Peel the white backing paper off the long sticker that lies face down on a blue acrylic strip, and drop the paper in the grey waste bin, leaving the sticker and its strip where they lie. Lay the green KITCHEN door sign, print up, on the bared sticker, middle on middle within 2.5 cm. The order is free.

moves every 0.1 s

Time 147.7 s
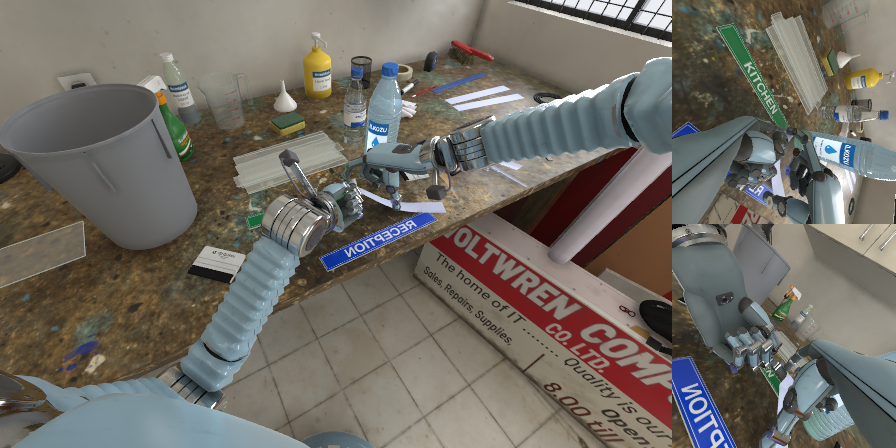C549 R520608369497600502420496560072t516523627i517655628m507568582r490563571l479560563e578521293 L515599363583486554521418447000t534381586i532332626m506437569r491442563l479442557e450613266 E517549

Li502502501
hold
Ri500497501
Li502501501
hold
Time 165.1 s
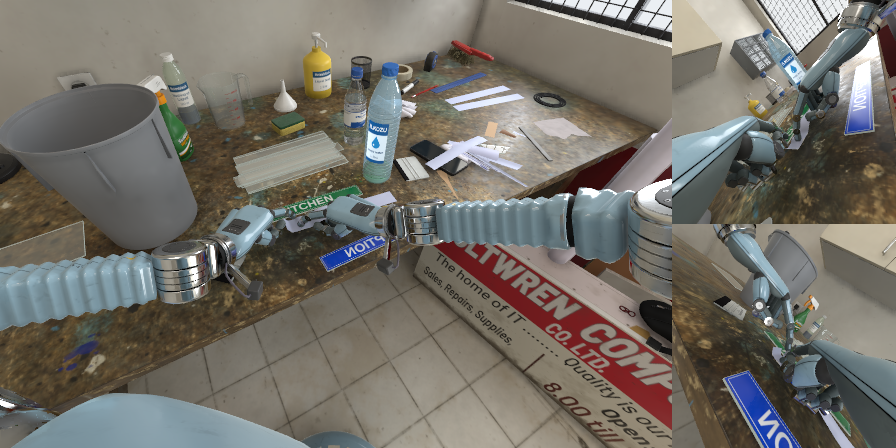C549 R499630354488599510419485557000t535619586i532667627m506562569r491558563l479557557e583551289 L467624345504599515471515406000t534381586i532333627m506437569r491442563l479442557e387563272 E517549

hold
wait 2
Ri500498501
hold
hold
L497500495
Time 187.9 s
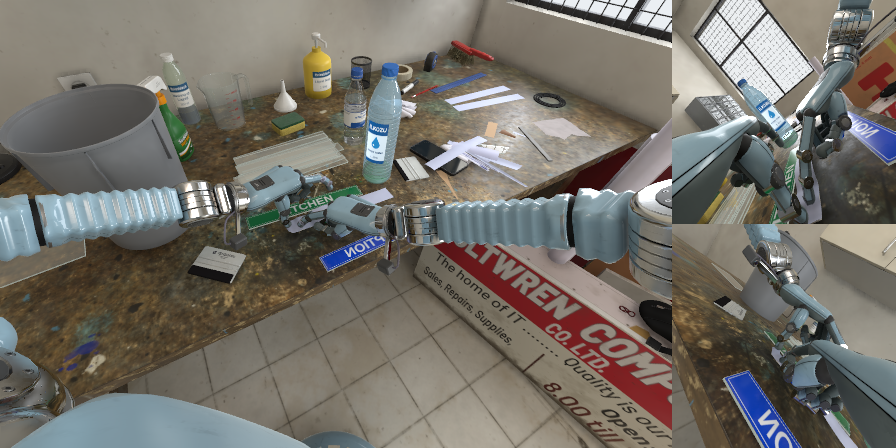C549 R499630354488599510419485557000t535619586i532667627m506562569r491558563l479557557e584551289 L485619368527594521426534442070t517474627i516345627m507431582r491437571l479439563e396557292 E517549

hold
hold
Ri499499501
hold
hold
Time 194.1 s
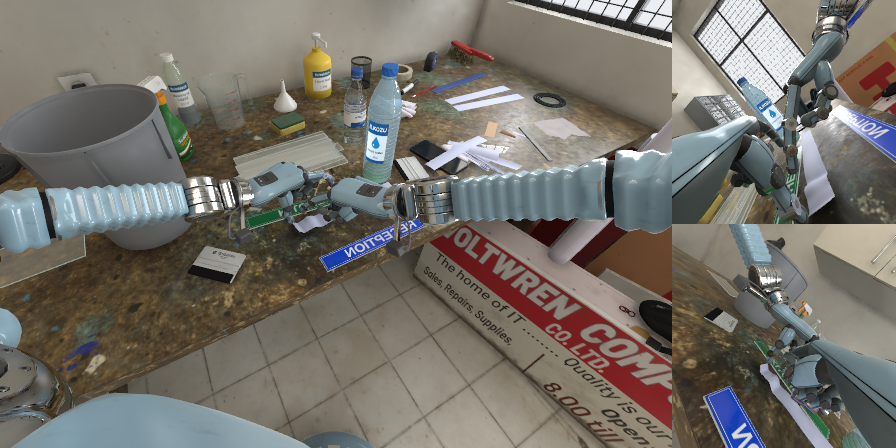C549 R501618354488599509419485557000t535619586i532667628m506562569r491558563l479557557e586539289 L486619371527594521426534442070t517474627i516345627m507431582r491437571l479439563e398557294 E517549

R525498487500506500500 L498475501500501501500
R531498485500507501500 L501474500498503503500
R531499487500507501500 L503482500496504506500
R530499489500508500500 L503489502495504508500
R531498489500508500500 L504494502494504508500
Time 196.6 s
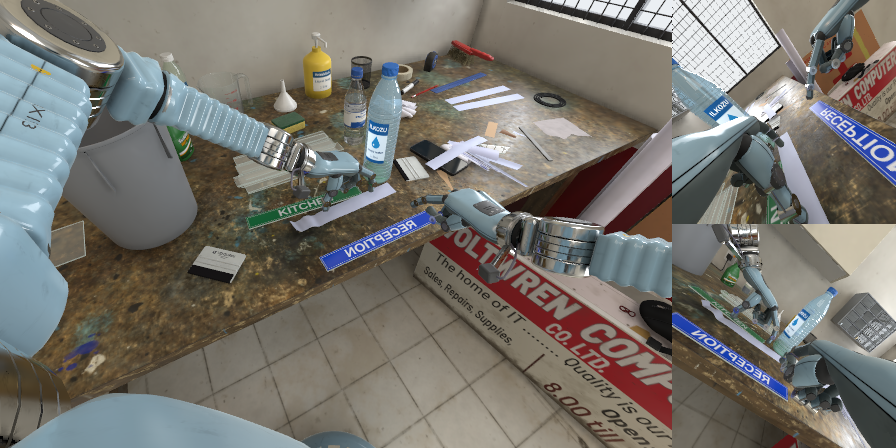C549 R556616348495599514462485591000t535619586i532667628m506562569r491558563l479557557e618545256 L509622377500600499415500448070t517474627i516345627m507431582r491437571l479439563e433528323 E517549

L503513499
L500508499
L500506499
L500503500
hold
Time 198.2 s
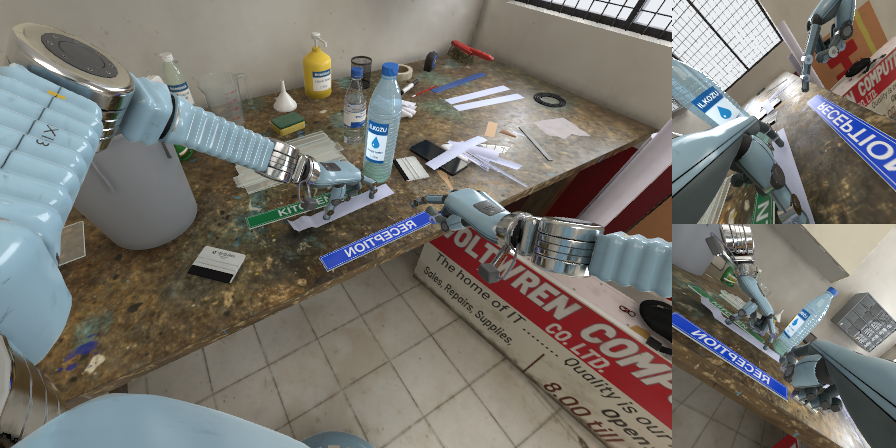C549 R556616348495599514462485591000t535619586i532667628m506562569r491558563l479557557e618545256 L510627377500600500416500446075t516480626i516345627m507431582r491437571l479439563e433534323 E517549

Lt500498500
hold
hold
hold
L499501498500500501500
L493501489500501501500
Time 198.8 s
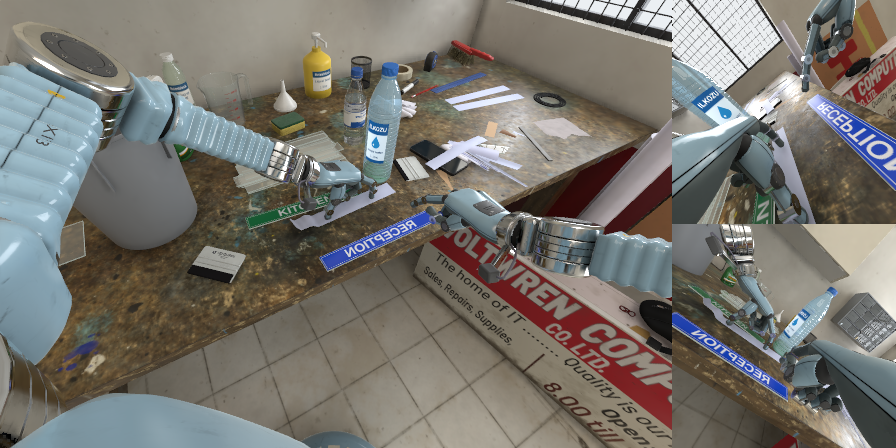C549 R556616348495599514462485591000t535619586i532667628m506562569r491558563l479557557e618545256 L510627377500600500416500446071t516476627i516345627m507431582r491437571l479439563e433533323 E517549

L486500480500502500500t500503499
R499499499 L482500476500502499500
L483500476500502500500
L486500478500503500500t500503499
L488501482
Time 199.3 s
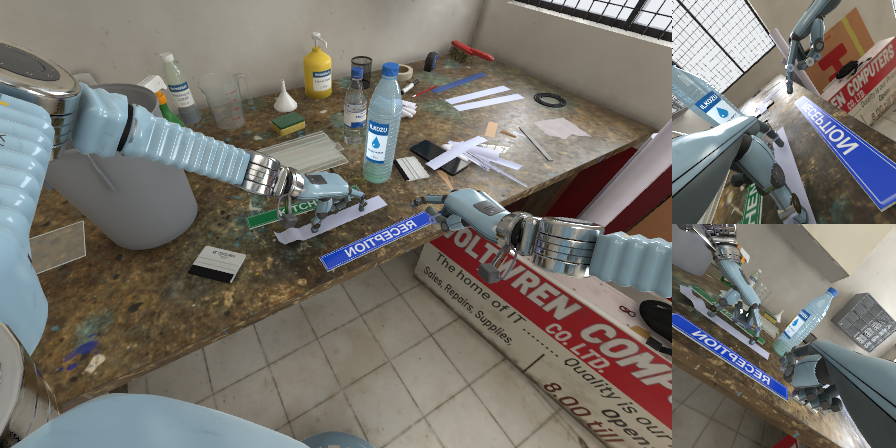C549 R556616348495599514462485591000t535619586i532667628m506562569r491558563l479557557e618545256 L502627365499600500414500449070t516475627i516345627m507431582r491437571l479439563e421534317 E517549

L491501487t499504499
L493500491499501500500
L497499495
R500500500 L499497498t500502499
L500494499t500501500
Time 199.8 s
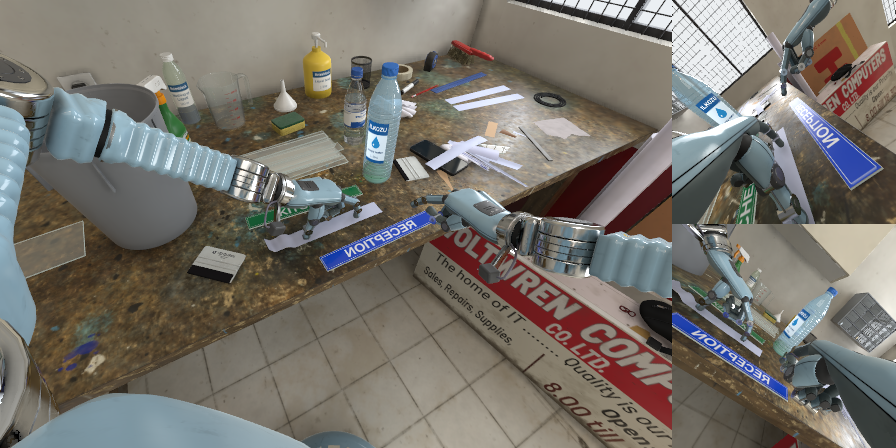C549 R556616348495599514462485591000t535619586i532667628m506562569r491558563l479557557e618545256 L499627361500600499413499450073t516477626i516345627m507431582r491437571l479439563e416533315 E517549

L500491500t500501500
L500490500t500501500
L500490500
L500493500
hold
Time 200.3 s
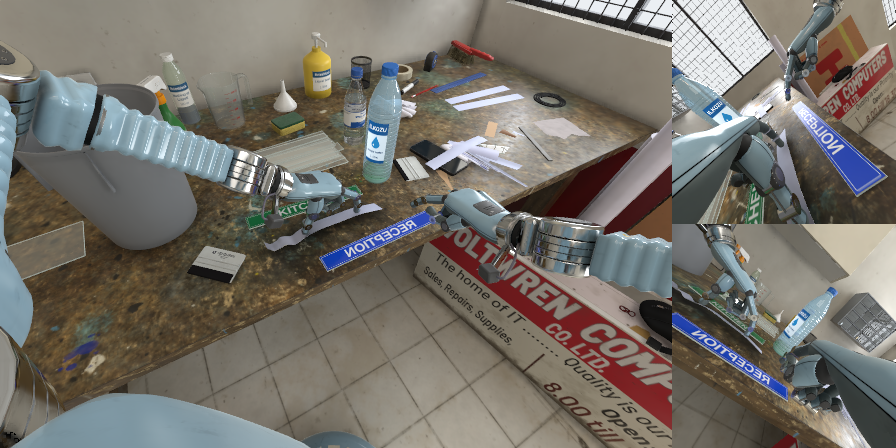C549 R556616348495599514462485591000t535619586i532667628m506562569r491558563l479557557e618545256 L499622361500600499413499450073t516478627i516345627m507431582r491437571l479439563e417529315 E517549

hold
hold
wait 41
R493503506500497500500 L500503499
R487506513500493500500 L500507500
R484508516500492500500 L500509501
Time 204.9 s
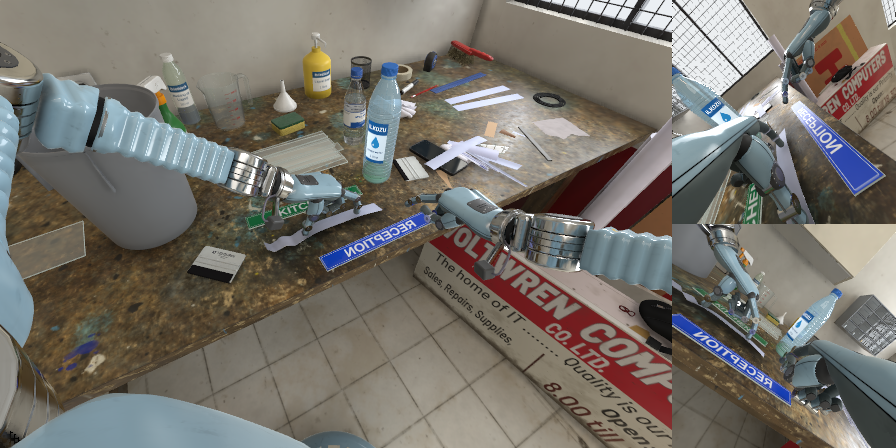C549 R553618351494599514457485589000t535619586i532667628m506562569r491558563l479557557e616545260 L499624361500600499413499450073t516478627i516345627m507431582r491437571l479439563e417530315 E517549

R484509516500492500500 L500508500
R485511514500493500500 L500506499
R486511513500493500500 L500503499
R487510511
R490510508 L500500500
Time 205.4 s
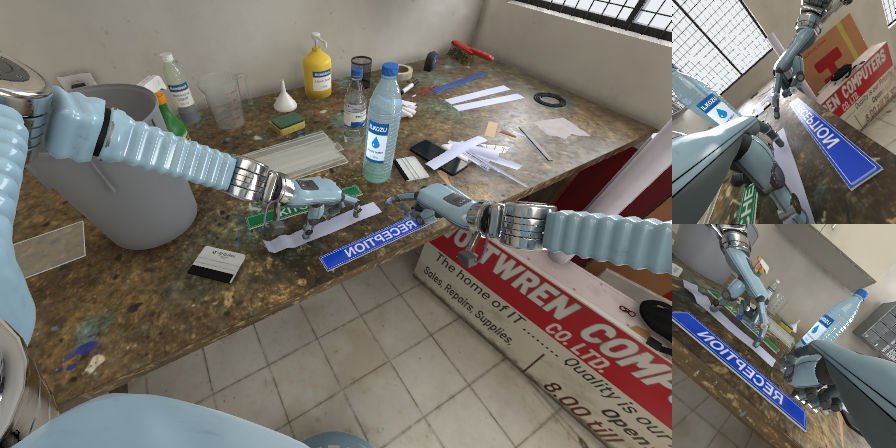C549 R545623359492599513446485583000t535619586i532667628m506562569r491558563l479557557e608546270 L499626361500600499413499450073t516478627i516345627m507431582r491437571l479439563e417533315 E517549

R493508505
R496505503
R498502502
hold
hold
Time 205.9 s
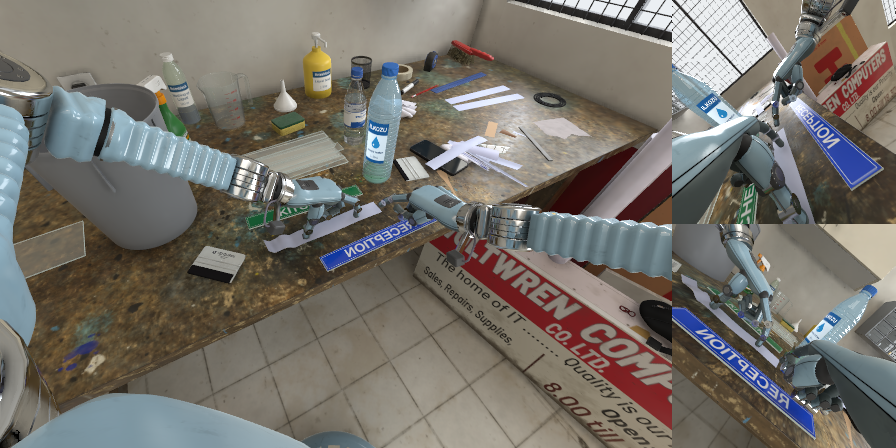C549 R543626361492599513447485583000t535619586i532667628m506562569r491558563l479557557e606549272 L499626361500600499413499450073t516478627i516345627m507431582r491437571l479439563e417533315 E517549

hold
hold
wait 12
R499504498
R499508497
R499508497
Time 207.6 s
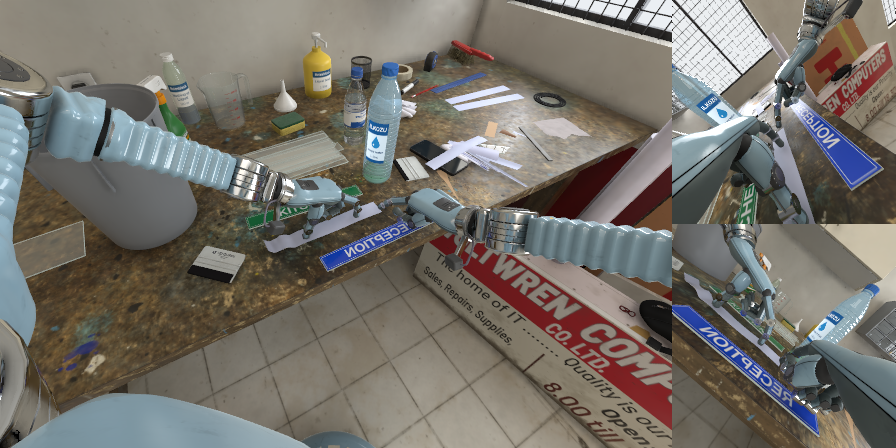C549 R543628360492599513447485583000t535619586i532667628m506562569r491558563l479557557e606551271 L499626361500600499413499450073t516478627i516345627m507431582r491437571l479439563e417533315 E517549

R499506498
R500504500
R500503500
hold
Ri500499500
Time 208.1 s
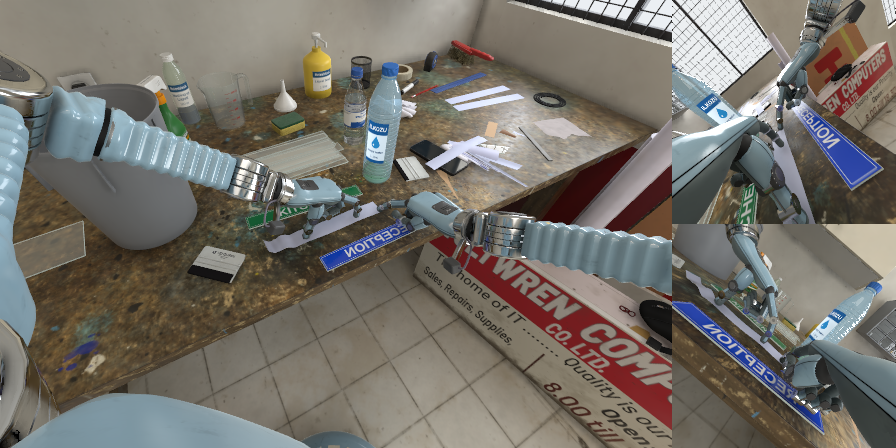C549 R542630360492599513447485583000t535619586i532668627m506562569r491558563l479557557e605553271 L499626361500600499413499450073t516478627i516345627m507431582r491437571l479439563e417533315 E517549

hold
hold
L498499499
L495498498
Ri500498500 L492497497
L490495496
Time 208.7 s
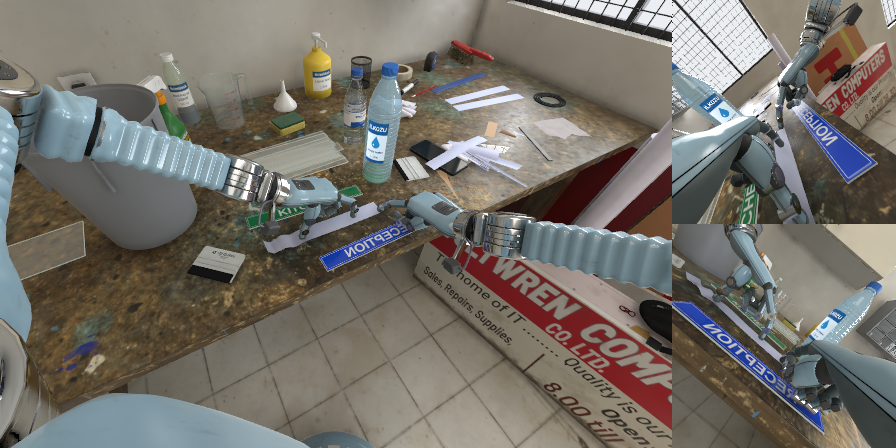C549 R542630360492599513447485583000t535619586i532667626m506562569r491558563l479557557e605553271 L496625360500600499413499450073t516478627i516345627m507431582r491437571l479439563e415532314 E517549

Ri500498501 L490493495
Ri500499501 L491492495
L494495498
L498498499
hold
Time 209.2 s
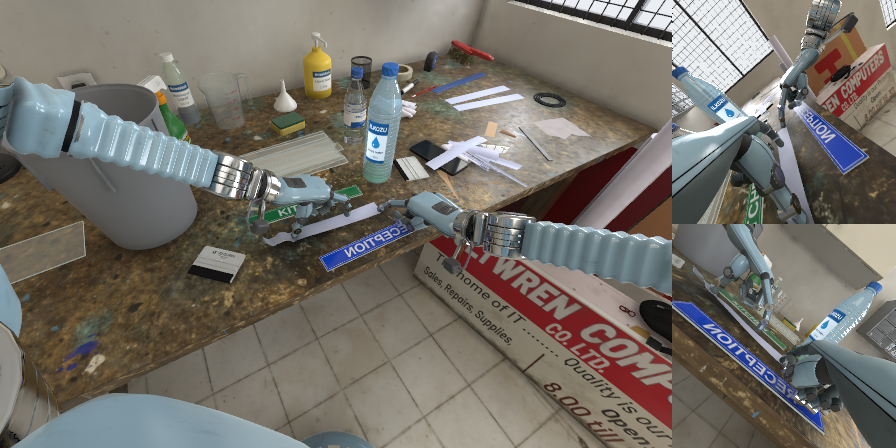C549 R542630360492599513447485583000t535619586i532666627m506562569r491558563l479557557e605553271 L493623358500600499413499450073t516478627i516345627m507431582r491437571l479439563e412529311 E517549

hold
hold
hold
hold
Ri499500501
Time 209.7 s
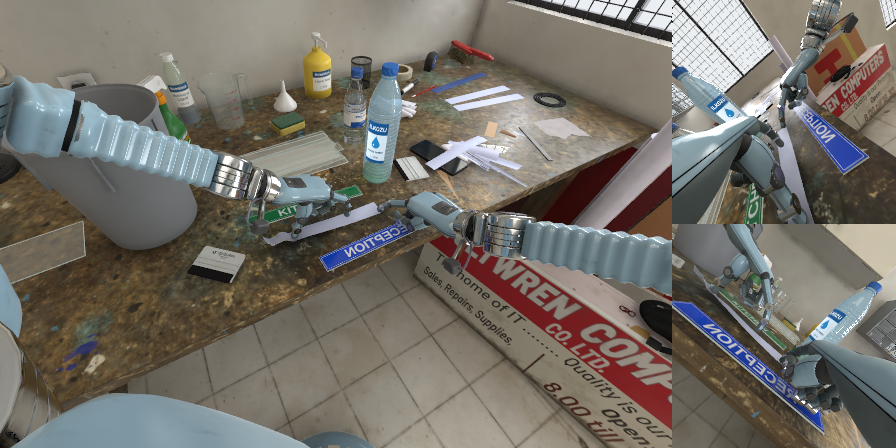C549 R542630360492599513447485583000t535619586i532667627m506562569r491558563l479557557e605553271 L493623358500600499413499450073t516478627i516345627m507431582r491437571l479439563e412529312 E517549

hold
hold
hold
Ri500498501
hold
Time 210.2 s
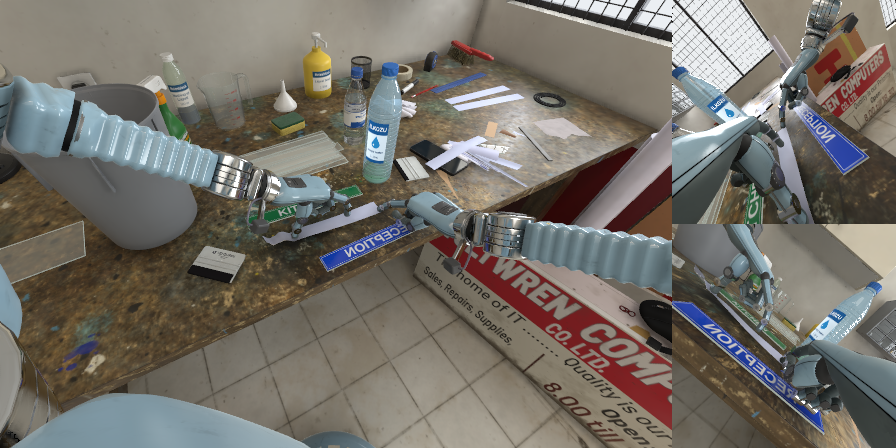C549 R542630360492599513447485583000t535619586i531667627m506562569r491558563l479557557e605553271 L493623358500600499413499450073t516478627i516345627m507431582r491437571l479439563e412529312 E517549

hold
Ri500498501
hold
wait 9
Ri501498501
hold
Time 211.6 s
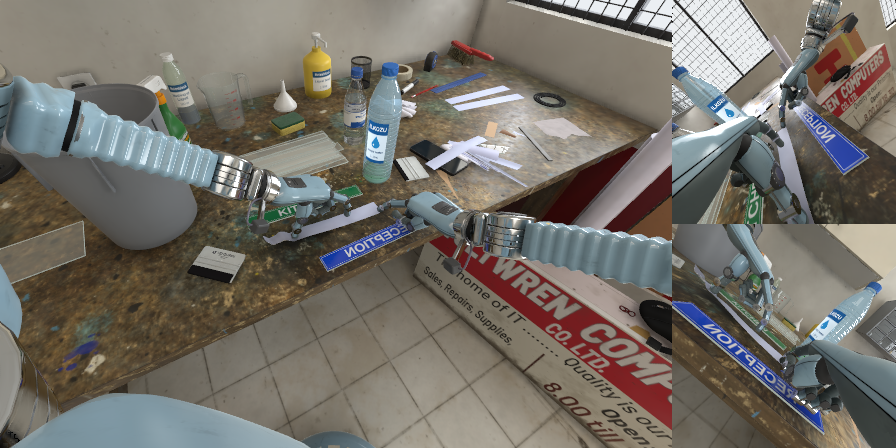C549 R542630360492599513447485583000t535619586i532667627m506562569r491558563l479557557e606553271 L493623358500600499413499450073t516478627i516345627m507431582r491437571l479439563e412529312 E517549

hold
Ri500499501
hold
hold
hold
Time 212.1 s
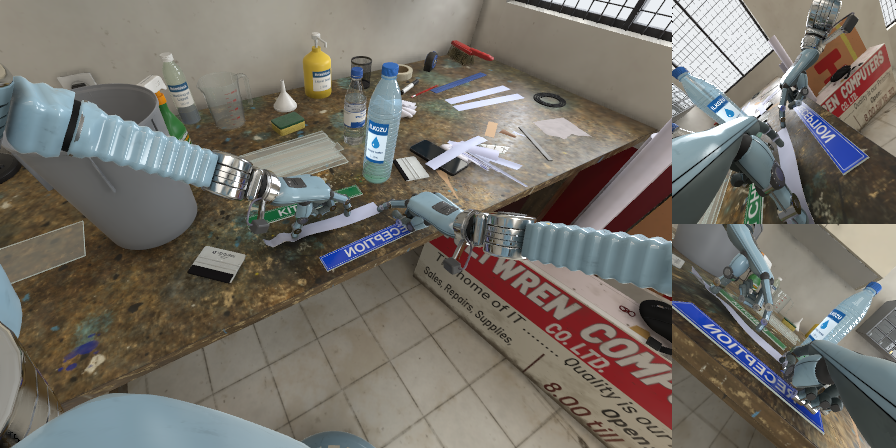C549 R542630360492599513447485583000t535619586i533667627m506562569r491558563l479557557e606553271 L493623358500600499413499450073t516478627i516345627m507431582r491437571l479439563e412529312 E517549

R500501500i499498501
hold
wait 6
Ri499498501
hold
hold
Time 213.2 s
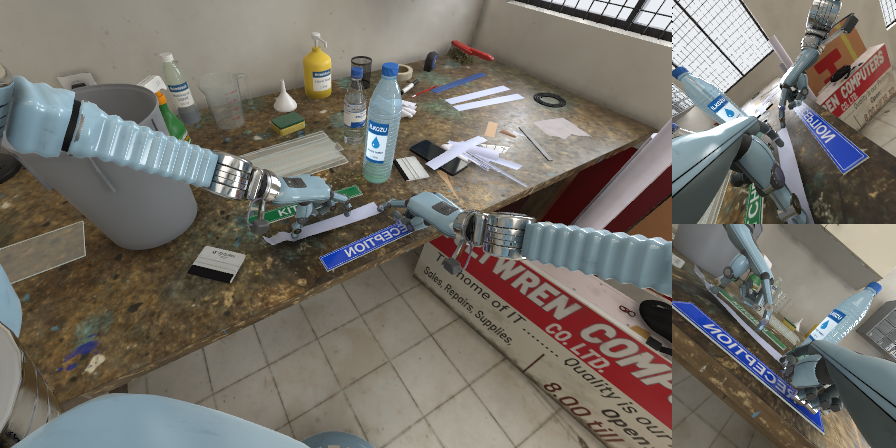C549 R542630360492599513447484583000t535619586i532667627m506562569r491558563l479557557e606554271 L493623358500600499413499450073t516478627i516345627m507431582r491437571l479439563e412529312 E517549

hold
hold
hold
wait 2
L499499499
L495491497
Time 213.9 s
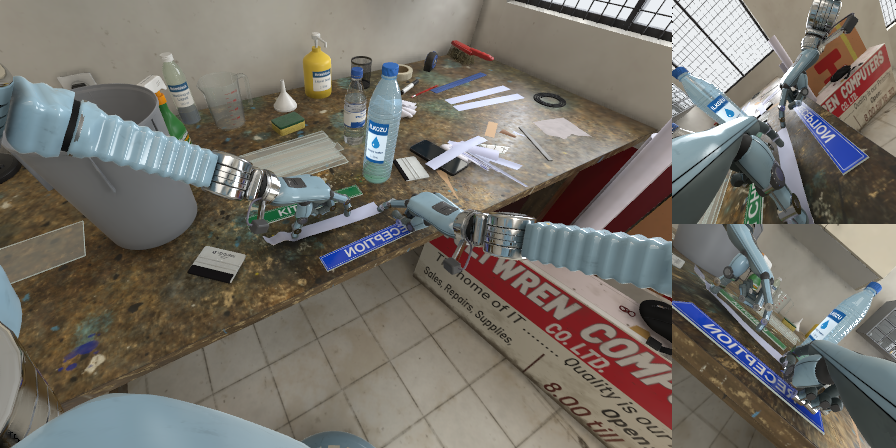C549 R542630360492599513447484583000t535619586i532667627m506562569r491558563l479557557e605554271 L493623358500600499413499450073t516478627i516345627m507431582r491437571l479439563e412529311 E517549

L490483495
L489476494
L490474494
Ri500498502 L493479496
L496487497
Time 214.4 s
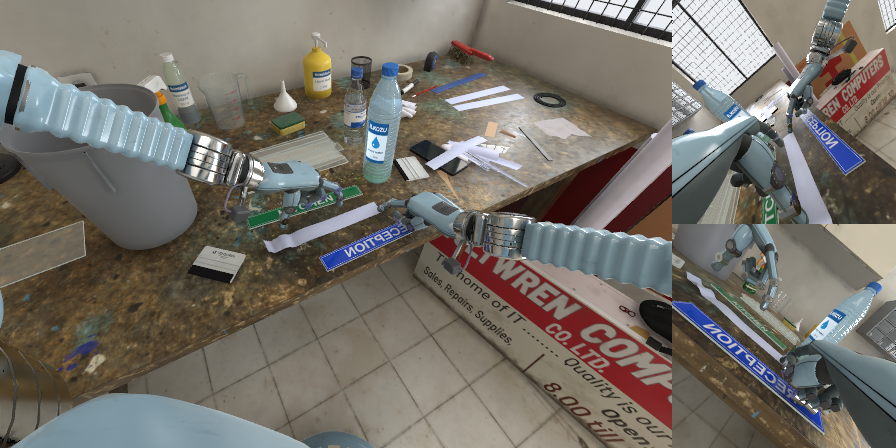C549 R542630360492599513447484583000t535619586i531667627m506562569r491558563l479557557e605554271 L488611356500600500413500450073t516477627i516345627m507431582r491437571l479439563e409517307 E517549

L498494499
hold
L500500500
Ri500498501
hold
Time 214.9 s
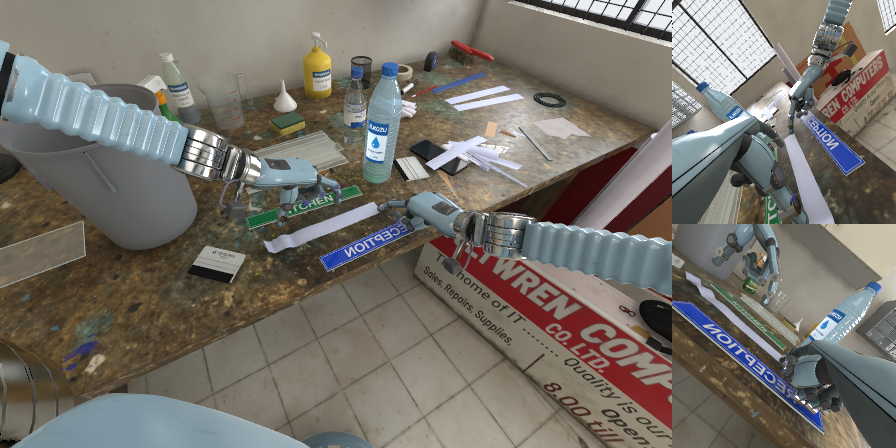C549 R542630360492599513447484583000t535619586i532667627m506562569r491558563l479557557e606554271 L487610355500600499413499450073t516477627i516345627m507431582r491437571l479439563e409515306 E517549

hold
hold
hold
hold
Ri500497501
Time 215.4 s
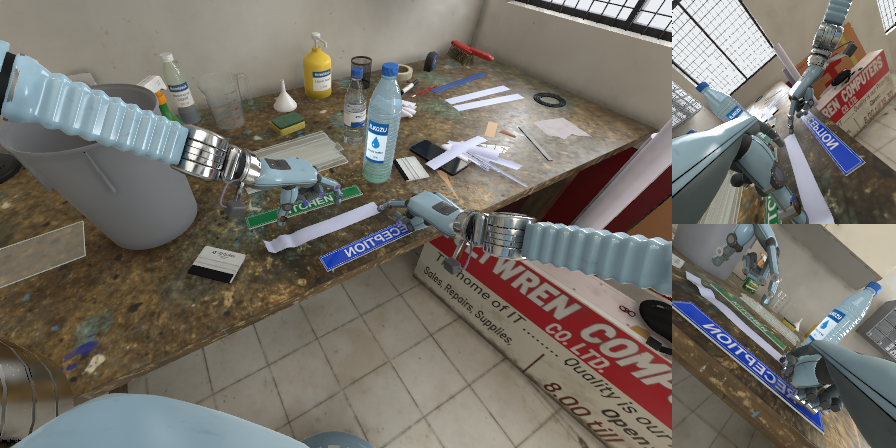C549 R542630360492599513447484583000t535619586i532667627m506562569r491558563l479557557e606554271 L488610355500600499413499450073t516477627i516345627m507431582r491437571l479439563e409515306 E517549

hold
hold
hold
hold
Ri500498501
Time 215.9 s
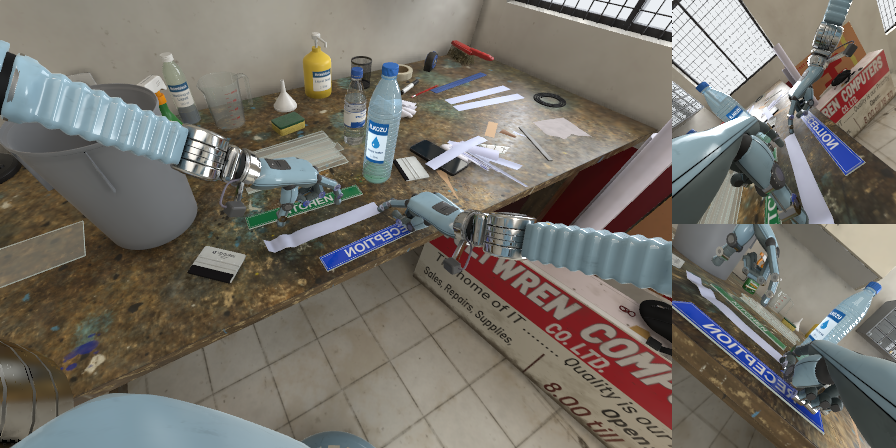C549 R542630360492599513447484583000t535619586i532666627m506562569r491558563l479557557e606554271 L488610355500600499413499450073t516477627i516345627m507431582r491437571l479439563e409515306 E517549

hold
hold
hold
hold
hold
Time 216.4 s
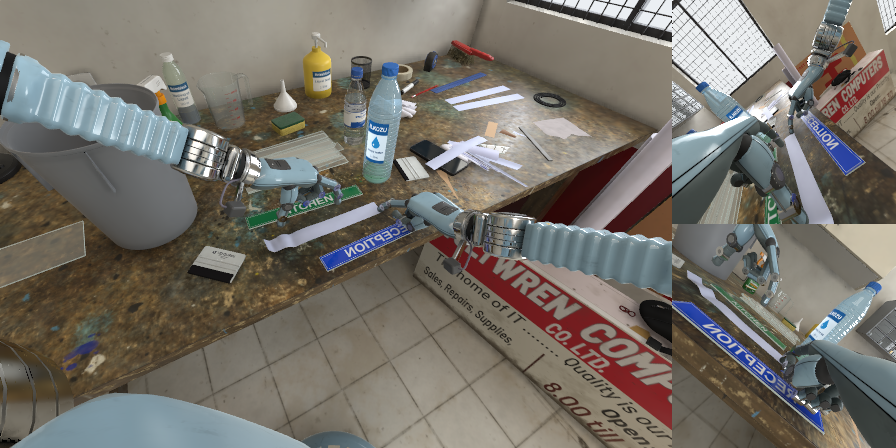C549 R542630360492599513447485583000t535619586i532666627m506562569r491558563l479557557e606554271 L488610355500600499413499450073t516477627i516345627m507431582r491437571l479439563e409515306 E517549

hold
hold
Ri500499502
hold
hold
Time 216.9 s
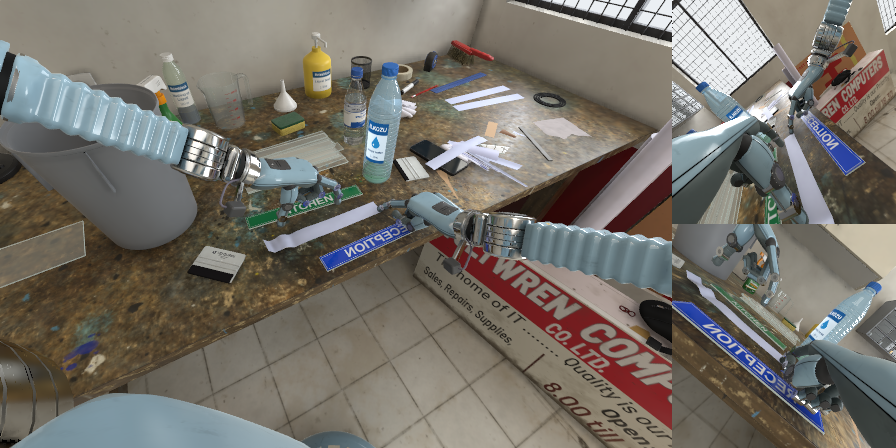C549 R542630360492599513447485583000t535619586i532667627m506562569r491558563l479557557e606554271 L488610355500600499413499450073t516477627i516345627m507431582r491437571l479439563e409515306 E517549

hold
Ri500497501
hold
hold
hold
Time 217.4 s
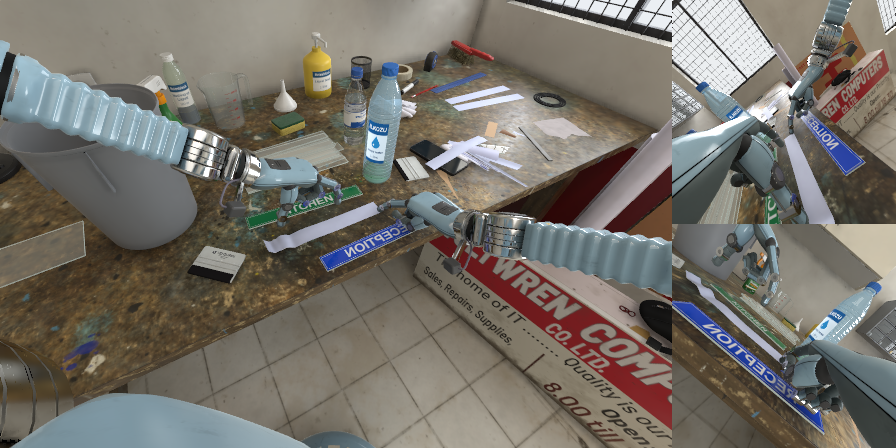C549 R542630360492599513447484583000t535619586i532667627m506562569r491558563l479557557e606554271 L488610355500600499413499450073t516477627i516345627m507431582r491437571l479439563e409515306 E517549

hold
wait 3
Ri499498501
hold
hold
hold
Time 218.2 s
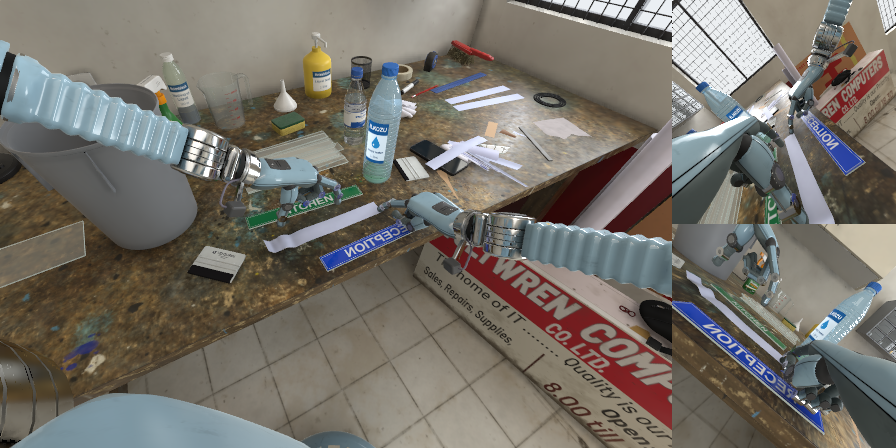C549 R542630360492599513447485583000t535619586i532667627m506562569r491558563l479557557e606554271 L488610355500600499413499450073t516477627i516345627m507431582r491437571l479439563e409515306 E517549

L512495508503500495500
L524491516506500490500
L527490519507499489500
L527490520507499488500
L528492519507499488500
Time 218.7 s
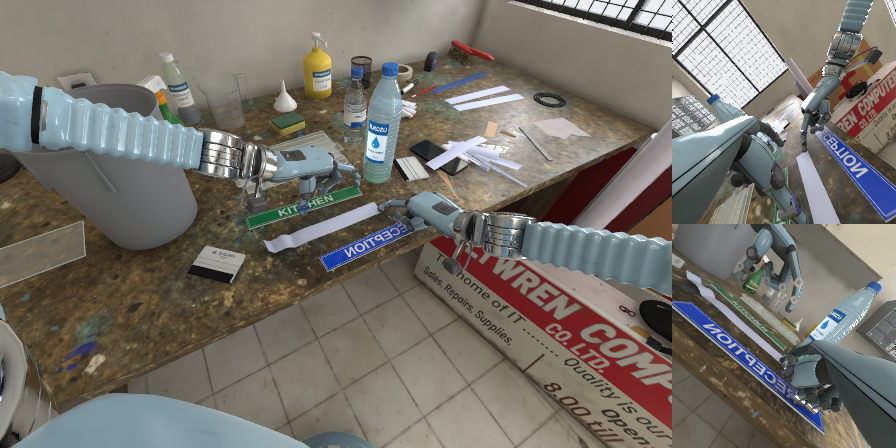C549 R542630360492599513447485583000t535619586i531667627m506562569r491558563l479557557e606554271 L498606362513599507414514451073t516477627i516345627m507431582r491437571l479439563e407529307 E517549

L528495519507499488500
Ri500498502 L529498519507499488500
L530501519507499489500
L532505519504499493500
L533509518
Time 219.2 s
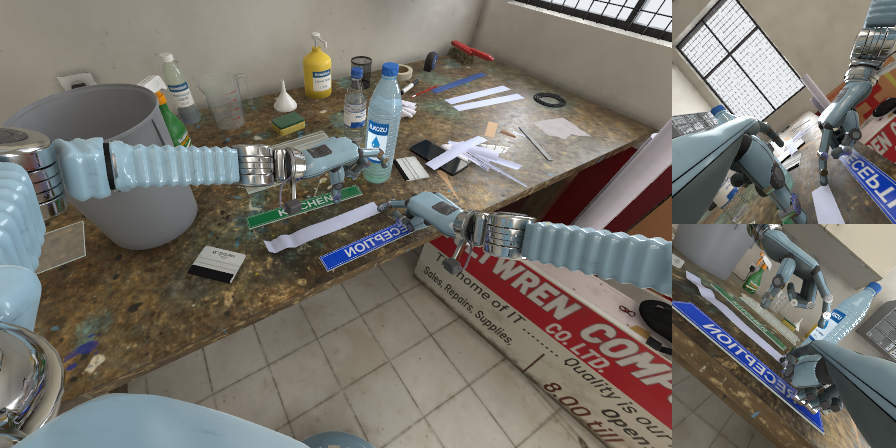C549 R542630360492599513447484583000t535619586i531667627m506562569r491558563l479557557e606554271 L516605374532593518420537452073t516477627i516345627m507431582r491437571l479439563e413551311 E517549

L533514516
Ri501497501 L530519513
L523521509
Ri500497501 L516520506
R500501499 L510517503
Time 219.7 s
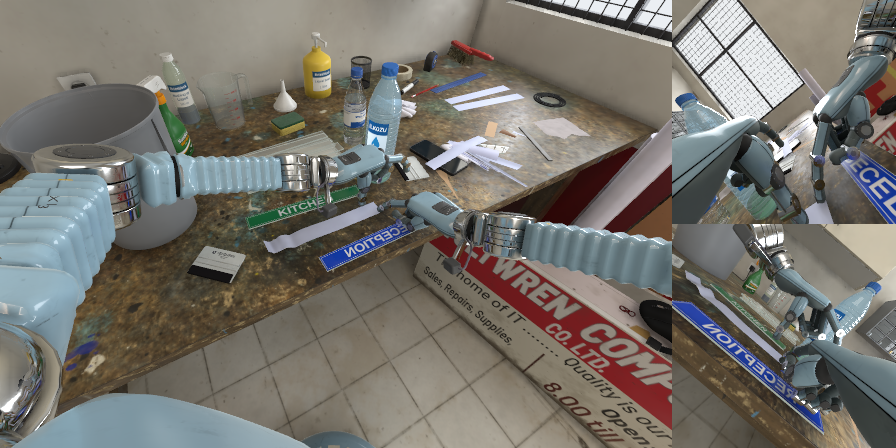C549 R542630360492599513447484583000t535619586i532666627m506562569r491558563l479557557e605554271 L530615380533593518420537453073t516477627i516345627m507431582r491437571l479439563e428560316 E517549

L506514501
L503510501
L501507501
Ri499498501 L501505499
L500503500
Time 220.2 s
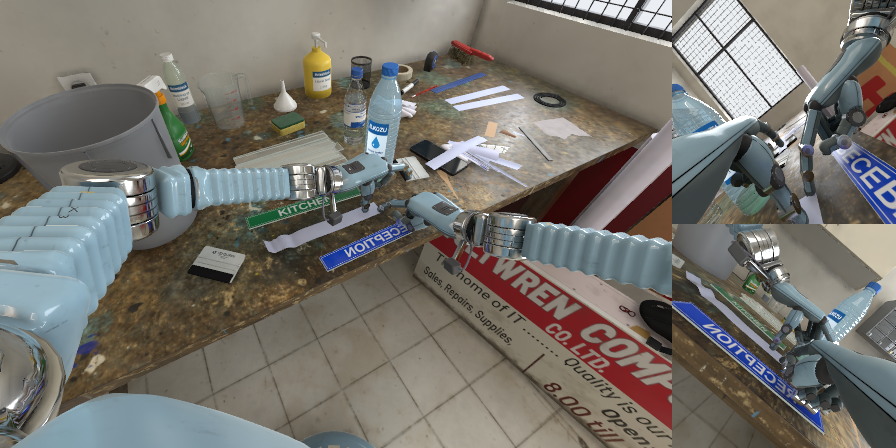C549 R542630360492599513447484583000t535619586i532666627m506562569r491558563l479557557e606554271 L532620381533593518420537453073t516477627i516345627m507431582r491437571l479439563e431565316 E517549

Ri499499501
L500500500
hold
hold
Ri500498501
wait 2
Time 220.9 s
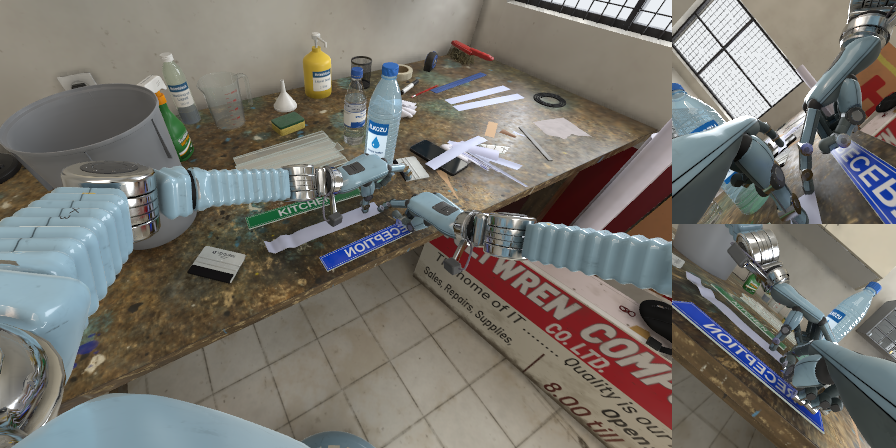C549 R542630360492599513447485583000t535619586i532667627m506562569r491558563l479557557e606554271 L532621381532593518420537453073t516477627i516345627m507431582r491437571l479439563e431565316 E517549

R500499500i500498502 Lt501500499
R500497500
hold
hold
Ri500501499
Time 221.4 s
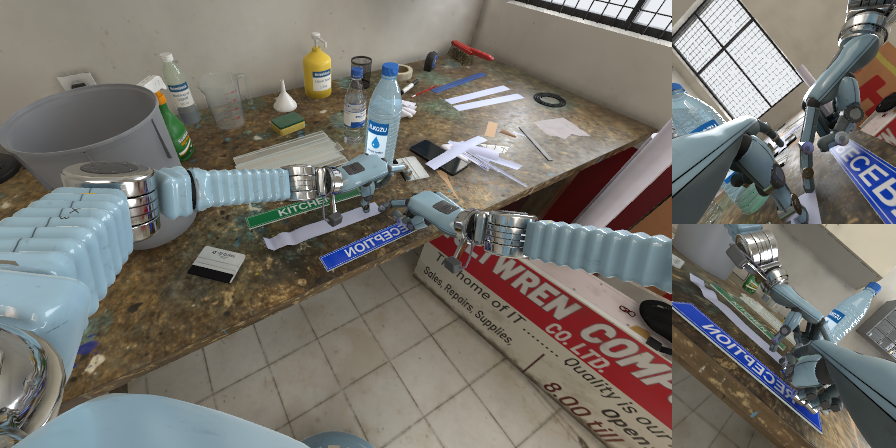C549 R543629360492599513447485583000t535619586i531665629m506562569r491558563l479557557e606553271 L532621381533593518420537453070t517474627i516345627m507431582r491437571l479439563e431565316 E517549

Lt499503500
hold
R499498500
R499497499
R500497499
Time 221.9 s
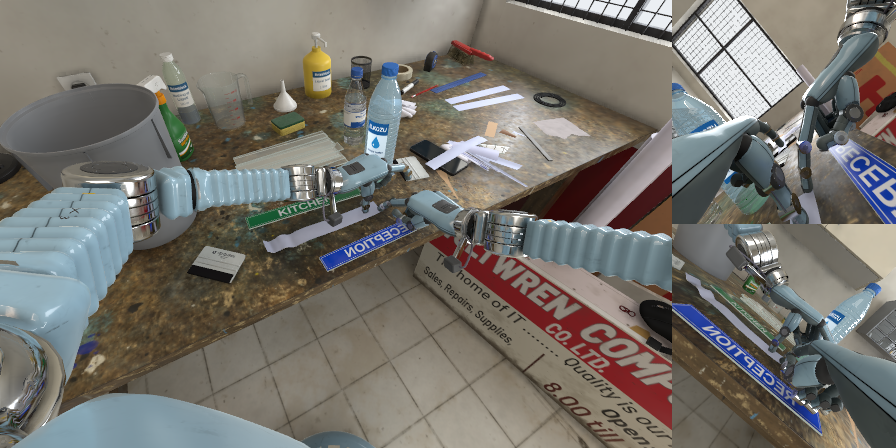C549 R542628360492599513447485583000t535619586i531666628m506562569r491558563l479557557e606552271 L532621381533593518420537452072t516477627i516345627m507431582r491437571l479439563e431565316 E517549

Lt500501499
hold
hold
Lt500501500
hold
